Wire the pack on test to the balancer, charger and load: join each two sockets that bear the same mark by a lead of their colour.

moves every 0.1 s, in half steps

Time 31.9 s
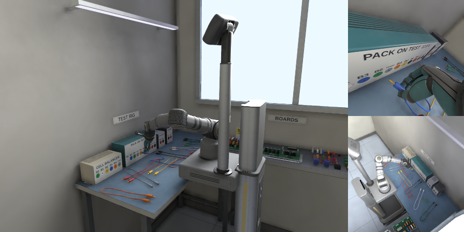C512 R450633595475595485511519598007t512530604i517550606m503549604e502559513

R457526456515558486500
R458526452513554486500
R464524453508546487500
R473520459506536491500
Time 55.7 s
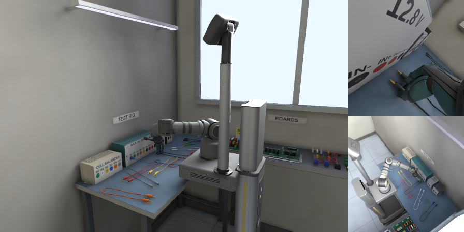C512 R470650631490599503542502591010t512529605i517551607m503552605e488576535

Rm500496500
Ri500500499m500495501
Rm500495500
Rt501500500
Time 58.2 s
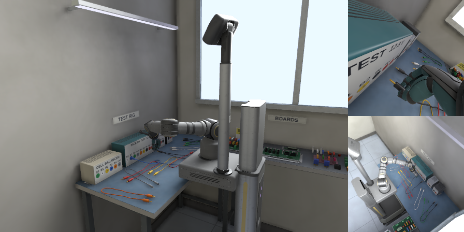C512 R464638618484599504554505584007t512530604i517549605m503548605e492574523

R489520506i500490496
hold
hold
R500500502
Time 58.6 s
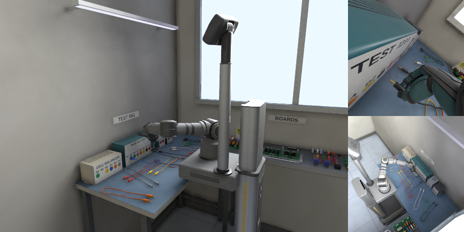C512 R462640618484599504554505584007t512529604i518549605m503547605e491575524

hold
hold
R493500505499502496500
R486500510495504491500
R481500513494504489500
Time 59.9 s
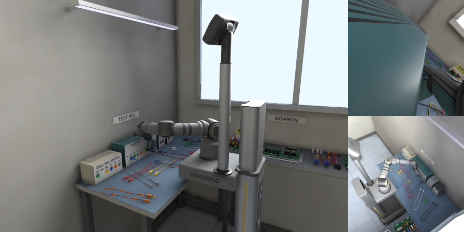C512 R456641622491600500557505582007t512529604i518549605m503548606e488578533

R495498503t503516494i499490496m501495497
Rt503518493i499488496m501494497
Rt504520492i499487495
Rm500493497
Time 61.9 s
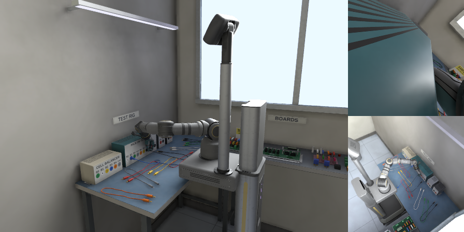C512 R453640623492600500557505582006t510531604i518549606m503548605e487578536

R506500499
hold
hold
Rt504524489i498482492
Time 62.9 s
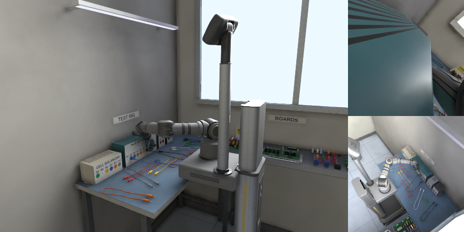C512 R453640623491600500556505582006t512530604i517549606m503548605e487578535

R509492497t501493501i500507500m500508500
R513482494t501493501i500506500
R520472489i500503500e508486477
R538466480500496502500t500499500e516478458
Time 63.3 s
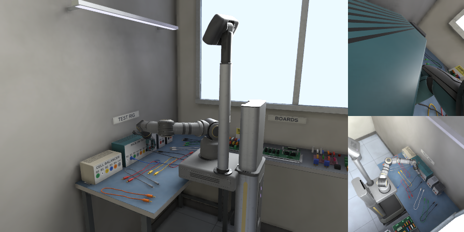C512 R455639622491600500557505582020t513523605i517556605m503556605e488576533

R556468469499492504500i500499500
R561474468501490506500m500499500
R552482473
R531490485500496502500
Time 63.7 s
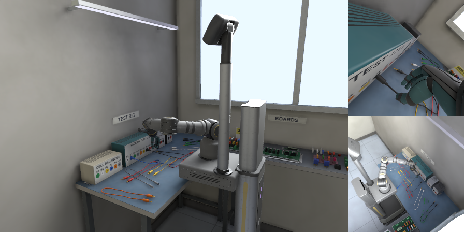C512 R465633617488599500552507585020t513523605i517555605m503556605e492570524

R513496494
hold
hold
R507488497500490500500t500499500i500502500m500502500
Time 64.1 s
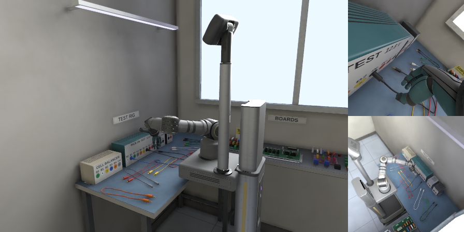C512 R466633616488599499552507585020t513523605i517555605m503555605e493569522

R516478493500480500500
R525478486500468500500
R533488484500460500500
R538498480500454500500
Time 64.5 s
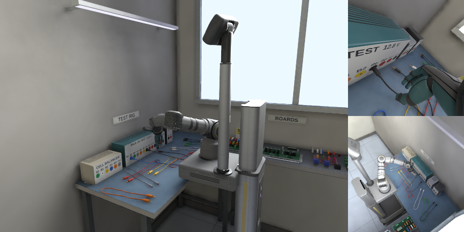C512 R470629613488599497534507594023t513522605i517557605m503557605e497563519

R540502479500452500500e541432489
R538506478500452500500
R538510480500452500500
R536512480500452500500
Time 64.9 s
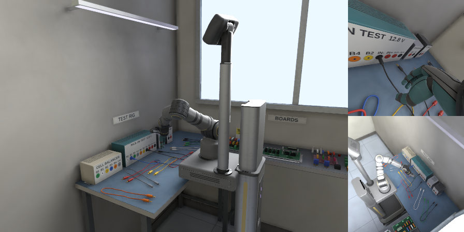C512 R477631609489599494505507600023t513522605i517557605m503557605e505549519

R536512482500454500500
R529510485500460498500
R522508490500468498500
R513506494500476498500
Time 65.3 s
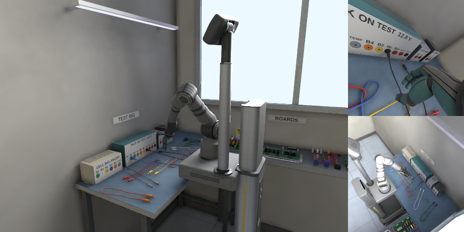C512 R482632606491599492483506598023t513522605i517557605m503557605e515532531

R507504497500484500500
R502500500
hold
hold
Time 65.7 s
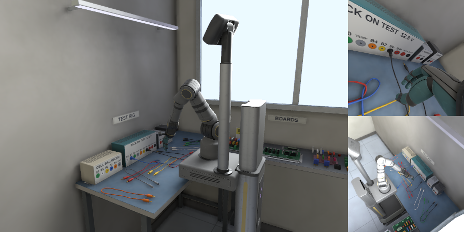C512 R483633606491599491476506597023t513522605i517557605m503557605e520527538

hold
hold
B496500500
B484499500
B470498500
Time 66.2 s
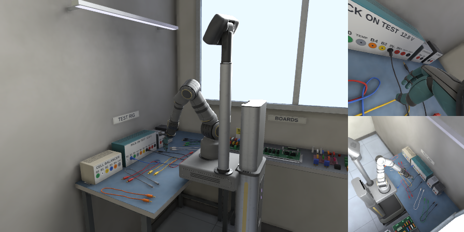C512 R484633605492599491476507597023t513522605i517557605m503557605e521527537

B463497501
B469498501
B484499500
hold
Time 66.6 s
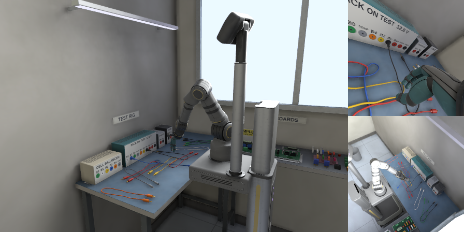C512 R496632599491599492476506597023t513522605i517557605m503557605e532527531

hold
hold
hold
R502500500
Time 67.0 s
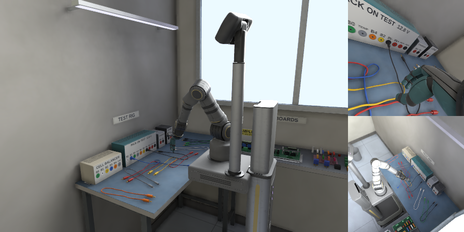C512 R495633599491599491476506597023t513522605i517557605m503557605e532527531

hold
hold
hold
R489488492501494496500t500503499i500499500
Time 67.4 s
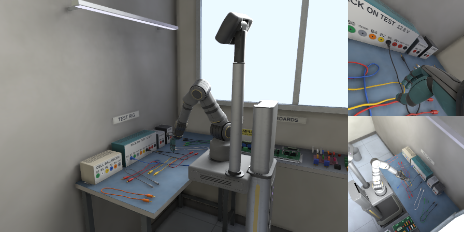C512 R495633599492599491476506597023t513522605i517557605m503557605e532527531

R479476480503486492500t501508498i500496499m501498499
R464470461506476489500t500503500i500499500m500499500
R457476444506468487500t501507498i500496499m500498499
R453484433506462487500t501512497i500493498m500496499
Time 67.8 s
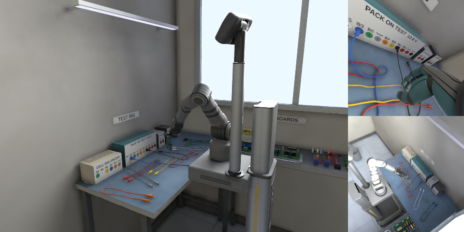C512 R489628592499600494462505593014t513529603i517554605m503556604e531532519

R454492427506458489500t500496501i500500501m500499501
R455498423505458495500t499493502i500503501m500500501
R457504421502458498500
R459510422499458504500
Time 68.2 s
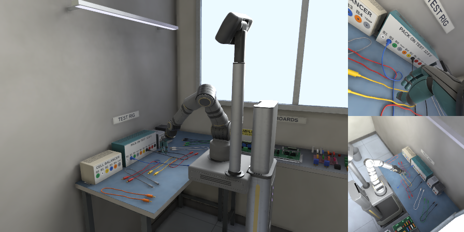C512 R481628578504600498440504580018t513525605i517555605m503555605e536532513

R463516424497458508500
R471522434492464509500
R477526445490468508500
R481526456490474508500
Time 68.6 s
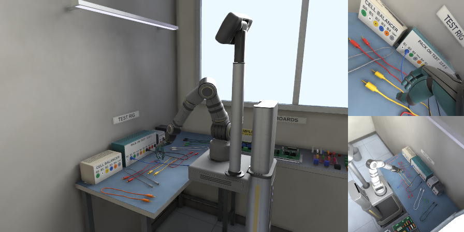C512 R477632567501600495425504567018t513524605i517555605m503555605e540525527

R486524467492478511500
R490522474492482509500
R495520483493486507500
R500516490
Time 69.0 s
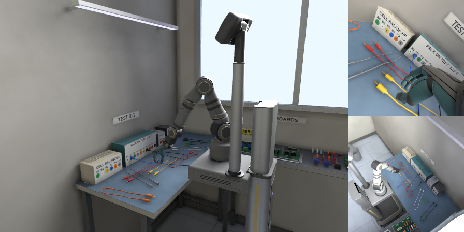C512 R475637562497600491417502556019t513524605i517555605m503555605e539523541

R501510496
hold
hold
hold
R495512493
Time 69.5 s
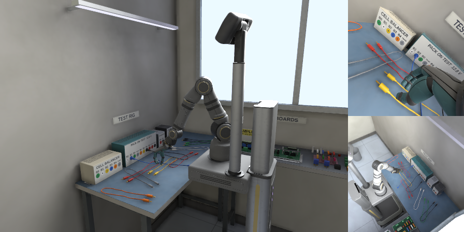C512 R475638562496599490417503556019t513524605i517555605m503555605e538523543

R491526484
R484542477
R484548475
R487546481
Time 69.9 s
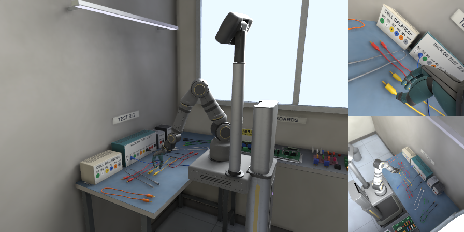C512 R472644558497599490417503556019t513524605i517555605m503555605e531526541

R492540488
R497532495
R500526500
R500516500
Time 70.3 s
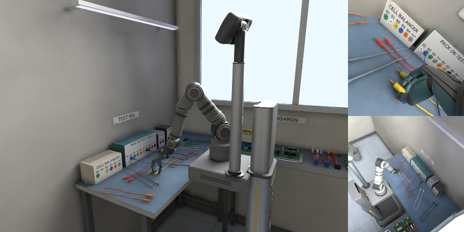C512 R471650556496599490417503556018t513524605i517555605m503554605e525530541

hold
R502506500498498500500m500502501
Rm500502502
Rt500499500
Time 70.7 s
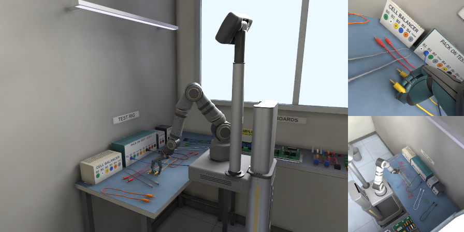C512 R471650556496599490417502555018t513524605i517555605m503554604e524531542

Ri501500500m500503502
Rt500503500i500498500m500500502
Rt500505500i500496500m500498501
Rt500506500i500496500m500497501
Rt500506500i500495500m500497501
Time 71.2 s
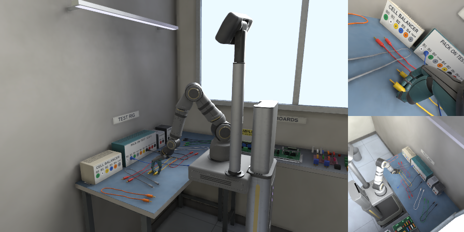C512 R471650557496599490417502555013t513527605i518552605m503553604e524531542

R504508499t500506500i500495500m500497501
Rt500501500i500501500m500497501
Ri500501500m500496501
Rt500500499
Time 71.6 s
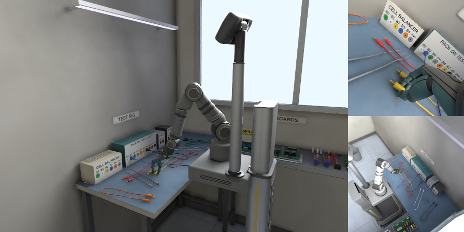C512 R471650557495599490417502555011t513528605i518552606m503551605e524531542

Rm500496500
Rm500496500
hold
hold
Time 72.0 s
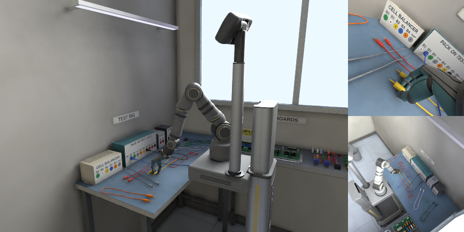C512 R471650557495599490417501555011t513528605i518552606m503550605e524531542

Rt500501500i500498500m500501501
Rt501509498i500493498m500499500
Rt502516494i499489496m500496499
Rt502520492i499486495m500494498
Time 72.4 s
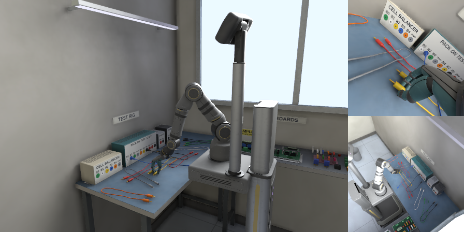C512 R471650557495599490417502555008t513530604i518551606m503550604e524531542

R506504501i499487495m500493498
R508488512i499486495
R510468526498504498500m501494498
R509438552491512496500
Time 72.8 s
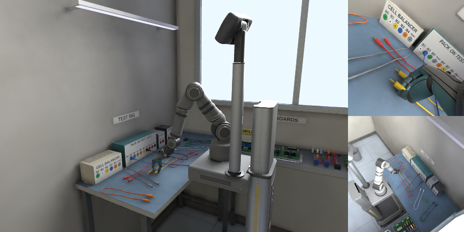C512 R472648558496599490417503556006t513531604i517550606m503549605e526529543

R509418573483522495500t502516494i500488495
R506414590473532493500t502513495i500490496m500496498
R503422598467540492500
R499436595465546494500
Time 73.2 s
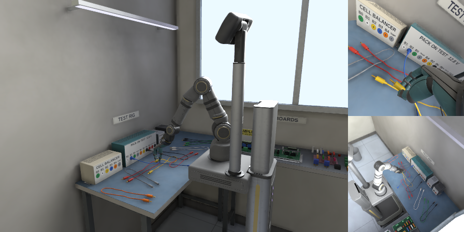C512 R473634572497597476428514568007t513530604i518550605m504549604e538523548

R496446593466548496500m500496499
R495456586470550499500
R493464584471552501500
R492472582477554502500
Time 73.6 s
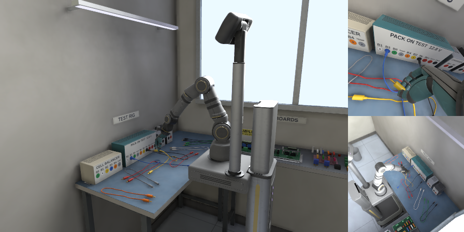C512 R472626587488591460451530582007t513530604i518550605m504549605e540523552

R490478579481556503500
R486484577487556504500
R485490574493558503500t501515495i499489496
R483498570502558500500t501514495i499490497
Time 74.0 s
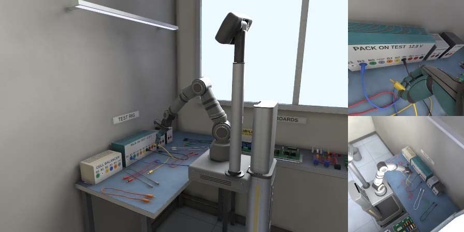C512 R469622600472586458480538591007t513530604i518550605m504549605e535525554

R480504566509558495500
R478512557516556491500t502515495i500489496
R475518548521552485500t502517494i500488496m500495498
R473528538524550480500t502519492i499487494m500494497
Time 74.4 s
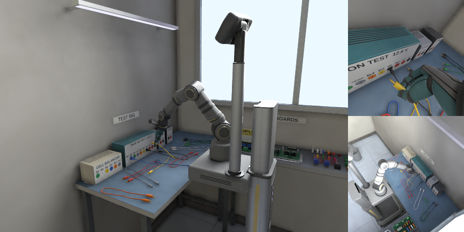C512 R465624611465590475514531594007t513530604i518550606m504549605e524531548

R471536525525548476500t502520492i498486494
R468548509523546474500t502517493i499488495
R468558494521542471500t502514495i500490496m500496498
R475560483516534476500t502516494i500488496m500495498
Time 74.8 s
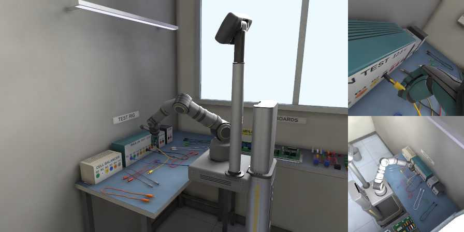C512 R460632615476597497544514589006t513530604i518550605m503549605e508548538

R481552478511524484500t502518493i499487495
R489538480506512491500t502520492i499486495m501494498
R494524487503506496500t501514495i499489496m501496498
R499512494500502498500
